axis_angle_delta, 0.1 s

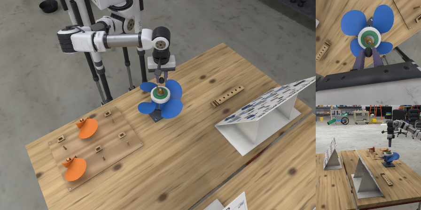R 647 -37 223, 0 1 -100, -50 -86 -1, 23. Base. Camera 1177 -411 952, -48 32 -82, 57 82 -1

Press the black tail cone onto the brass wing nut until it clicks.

position: 0.5 -0.3 -0.2; rotation: -0.73 -0.66 -0.20 0.3; gripper: 0.0
base: 0.0 0.0 0.0
